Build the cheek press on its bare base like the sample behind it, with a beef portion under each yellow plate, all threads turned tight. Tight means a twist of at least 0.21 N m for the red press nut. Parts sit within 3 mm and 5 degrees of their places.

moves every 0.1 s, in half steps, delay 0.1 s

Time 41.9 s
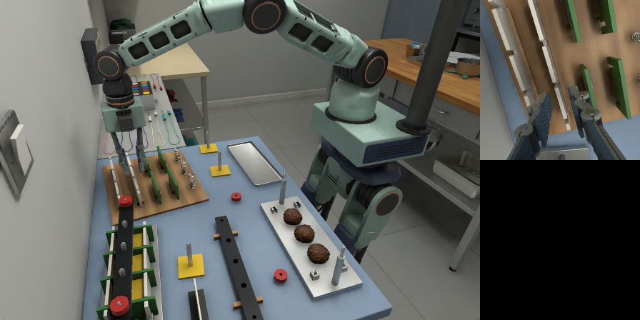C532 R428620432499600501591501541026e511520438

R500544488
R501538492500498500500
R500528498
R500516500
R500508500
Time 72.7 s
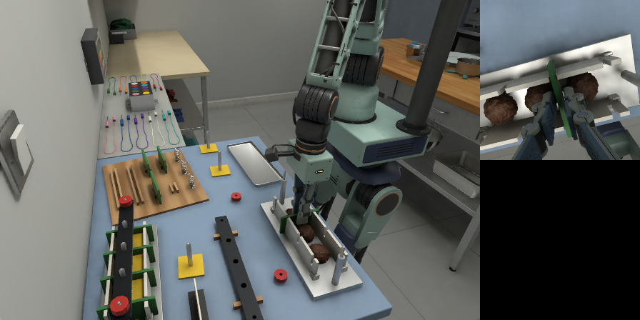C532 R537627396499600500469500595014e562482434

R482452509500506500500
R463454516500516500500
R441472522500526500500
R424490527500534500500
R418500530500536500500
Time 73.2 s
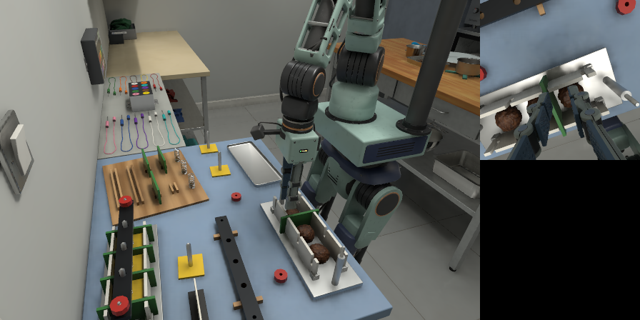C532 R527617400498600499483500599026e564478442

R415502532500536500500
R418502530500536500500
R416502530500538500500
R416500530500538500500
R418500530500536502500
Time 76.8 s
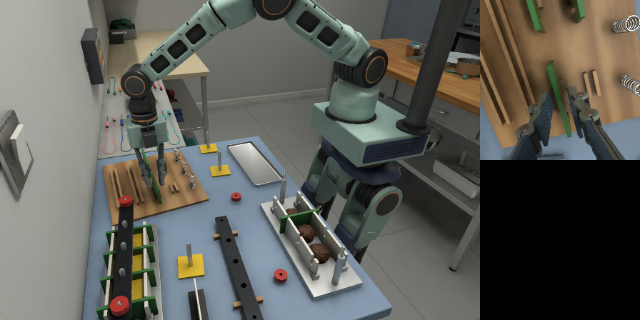C532 R441628432499600500591501542019e516512438

hold
hold
hold
hold
R500486500
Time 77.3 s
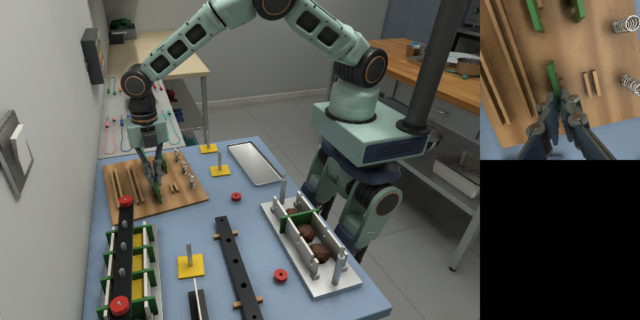C532 R441628432499600500591501542004e516512438

R502468498500498500500
R511452494500496500500
R524448488500490500500
R551462475500478500500
R578478461500468500500
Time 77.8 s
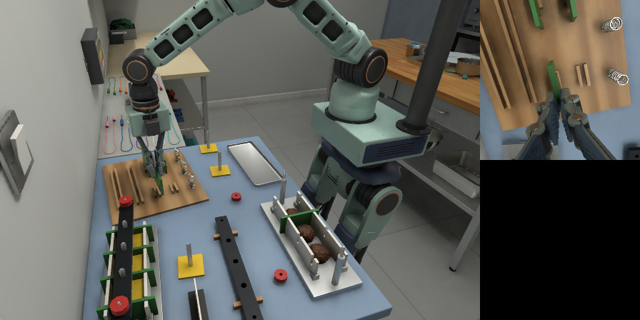C532 R447618429499600500587501550004e523503439

R591488455502464498500
R591490455502462498500
R589490455500462498500
R591490455500462498500
R591490455500462498500
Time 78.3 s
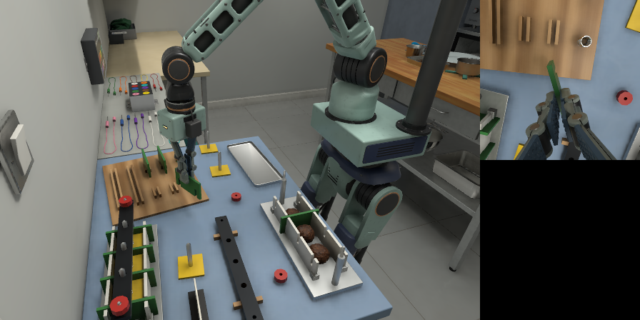C532 R469615418498600500567501575004e536493438

R592490453500464498500
R589490455500464498500
R589490455500462500500
R591490455500462498500
R592490453500462498500
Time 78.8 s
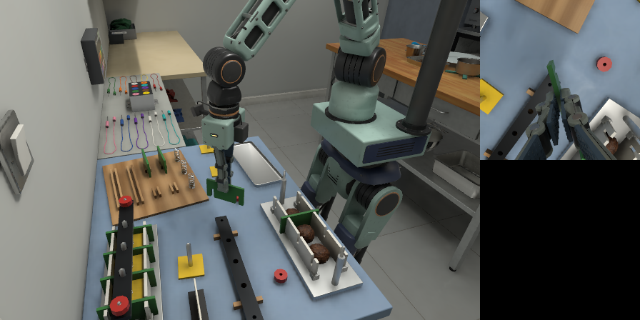C532 R494612405498600500536501593004e550484439

R589490455500464498500
R589490455500464500500
R591490455500462500500
R589492455500464498500
R592492453500462498500
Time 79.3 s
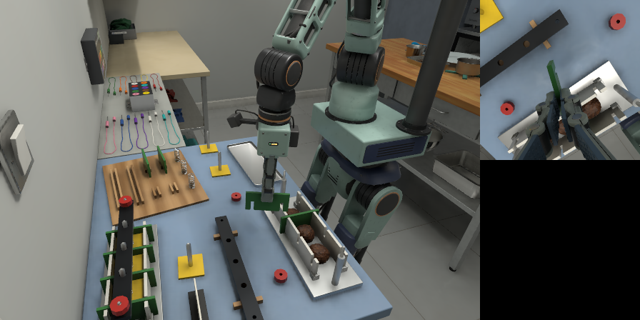C532 R521609392498600500498500600004e563479441

R589492455500462498500
R583492458498466498500
R571498464498472498500
R547516478500482500500
R520530491500492500500
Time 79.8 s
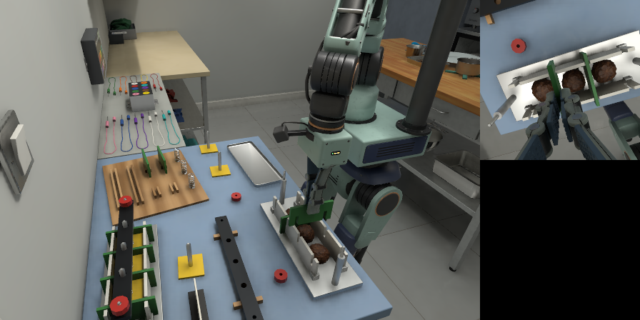C532 R541609382498600499471500596004e569478440

R505526497
R500514500
hold
hold
hold
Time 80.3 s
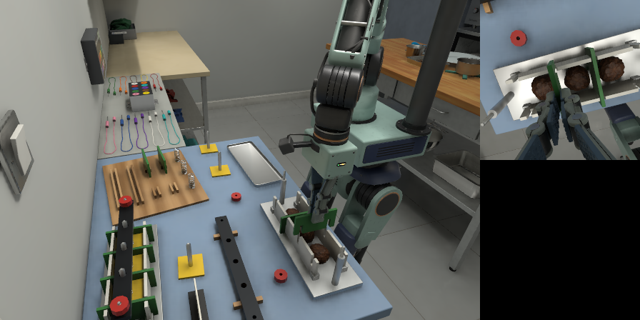C532 R542613381499600499469500595004e568479437

R498510500500498500500
R500520498
R500524498502500500500
R502526500
R500528500500500500500
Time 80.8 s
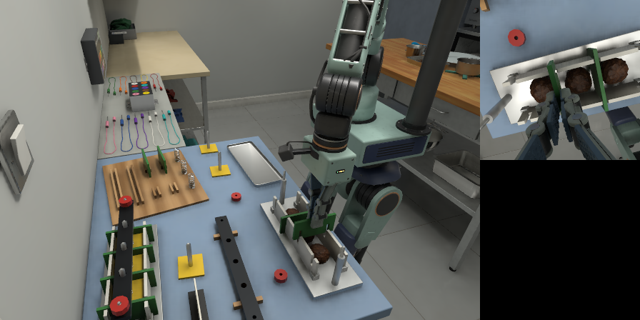C532 R542618381498600500469499595004e567481434

R500528500
R500526500
R500526500
R500524500
R500520500
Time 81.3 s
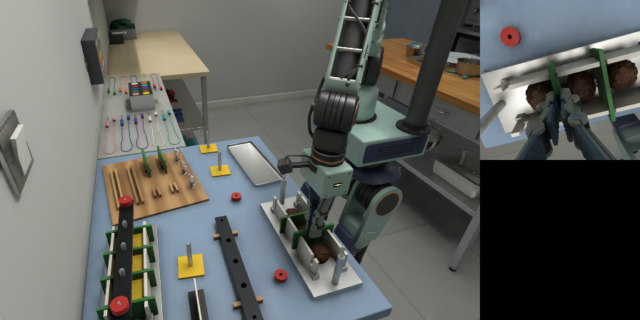C532 R542625381499600500469500595004e565484429

R500512500
R500506500
hold
hold
R500502500500500500510
R500502500500500500508
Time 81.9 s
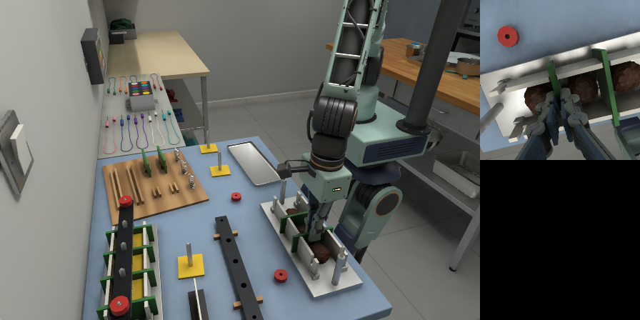C532 R542627381499600500469500595004e564485427

hold
hold
hold
hold
R500480500500500500512
R497460504
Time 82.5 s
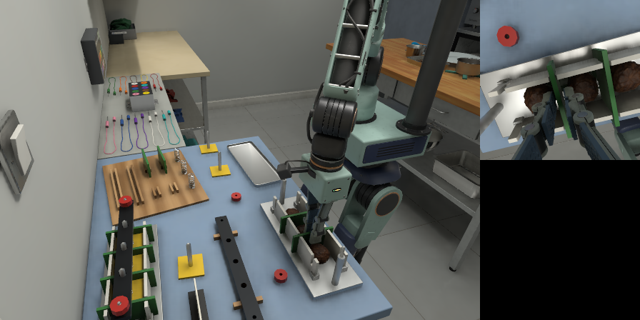C532 R542627381499600500469500595014e564485428

R481450517500508500500
R462454532500516500500
R441472548500524500500
R426492564500530500500
R419500569500532500500
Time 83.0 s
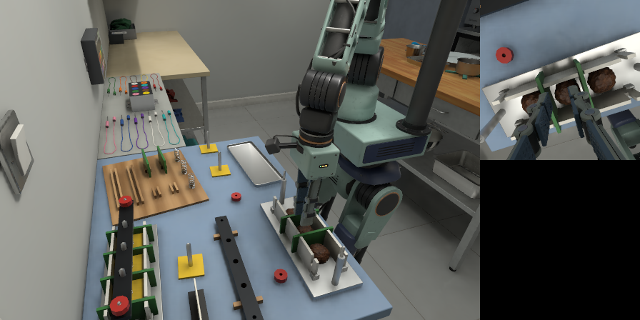C532 R534617388498600500479500598026e565480437

R417500569500534500500
R419502569500534500500
R418502571502534500500
R419502569502532500500
R417500569500534500500e470508507
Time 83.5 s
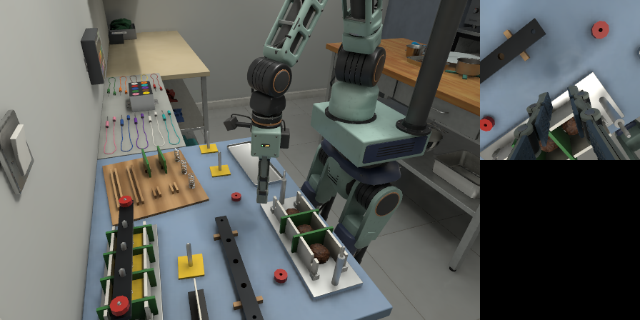C532 R512617407499600500511500599026e557480442

R417500569500534502500
R416502571502534502500
R419502569502532500500
R419502569500532500500
R419500569500534502500
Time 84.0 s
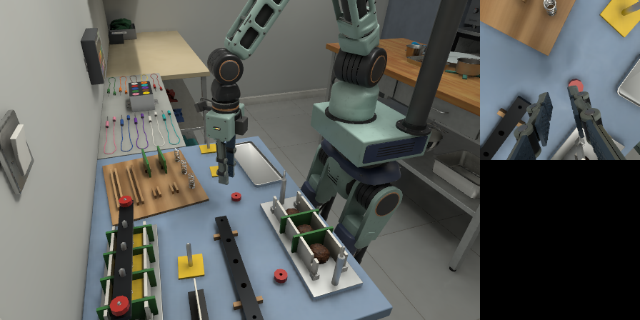C532 R489617426499600500541500591026e547483445

R419500569500534502500
R419502569500532500500
R417502567500532500500
R417502567502534502500
R419500569502534502500
